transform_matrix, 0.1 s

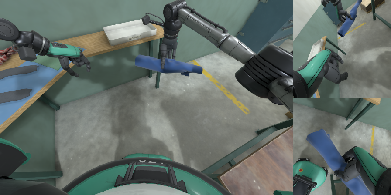R 552 -48 153, -57 1 -82, 82 -2 -57, 27, tips 20 18 125, 19 63 127, 4 58 127, -13 55 122, -28 52 109. L 444 303 193, -1 0 -100, -70 72 0, 20, tips 15 -22 124, 16 -72 125, 6 -43 74, -10 -41 66, -21 -39 60. Base. Head 4 52. Camera 111 4 526, 55 4 -83, 6 -100 -1
right matrix: 0.024 0.822 -0.569 0.552 1.000 -0.021 0.011 -0.048 -0.003 -0.569 -0.822 0.153; gripper: 0.027; thumb: 0.020 0.018 0.125; index: 0.019 0.063 0.127; middle: 0.004 0.058 0.127; ring: -0.013 0.055 0.122; little: -0.028 0.052 0.109
left matrix: -0.718 -0.696 -0.010 0.444 -0.696 0.718 -0.004 0.303 0.010 0.004 -1.000 0.193; gripper: 0.020; thumb: 0.015 -0.022 0.124; index: 0.016 -0.072 0.125; middle: 0.006 -0.043 0.074; ring: -0.010 -0.041 0.066; little: -0.021 -0.039 0.060
base: 0.000 0.000 0.000
head: 0.064 0.903

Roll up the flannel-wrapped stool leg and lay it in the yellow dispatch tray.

right matrix: 0.024 0.822 -0.569 0.552 1.000 -0.021 0.011 -0.047 -0.003 -0.569 -0.823 0.154; gripper: 0.012; thumb: 0.018 0.053 0.115; index: 0.020 0.041 0.119; middle: 0.005 0.046 0.121; ring: -0.012 0.051 0.120
left matrix: -0.718 -0.696 -0.009 0.444 -0.696 0.718 -0.004 0.304 0.009 0.003 -1.000 0.194; index: 0.015 -0.071 0.125; middle: 0.006 -0.044 0.074; little: -0.021 -0.039 0.059
base: 0.002 0.000 -0.004
